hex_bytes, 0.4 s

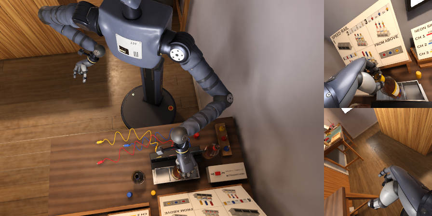R -479 1186 631, -26 57 -78, -78 35 51, 53, tips 15 0 124, 15 93 125, 6 43 74, -10 40 66, -22 39 59. L 110 1076 86, -8 99 -14, -46 9 88, 18, tips 16 -29 125, 22 -63 126, 4 -62 126, -12 -55 122, -28 -57 109. Base. Camera 1350, 2 94 35, 100 -2 0

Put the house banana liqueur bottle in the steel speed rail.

8008008008008008007318008008008008008008008008008008008008008008007F8809831800800800F87800800800800800800800800800800800800800800800800800800
